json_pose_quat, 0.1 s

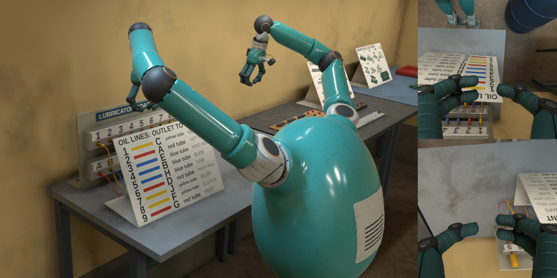R 441 -266 384, 15 0 -99, -1 100 0, 24, tips 0 -21 130, 12 20 131, -12 20 131. L 441 268 385, -13 1 -99, 1 100 1, 24, tips 0 22 129, 12 -20 131, -12 -20 130. Base. Camera -653 1229 861, 61 -70 -36, -74 -67 5
{"right": {"position": [0.441, -0.266, 0.384], "rotation": [0.074, -0.004, 0.997, -0.001], "gripper": 0.024, "thumb": [0.000, -0.021, 0.130], "index": [0.012, 0.020, 0.131], "middle": [-0.012, 0.020, 0.131]}, "left": {"position": [0.441, 0.268, 0.385], "rotation": [0.066, -0.005, -0.998, -0.003], "gripper": 0.024, "thumb": [0.000, 0.022, 0.129], "index": [0.012, -0.020, 0.131], "middle": [-0.012, -0.020, 0.130]}, "base": [0.000, 0.000, 0.000]}

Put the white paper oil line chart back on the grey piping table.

{"done": true}
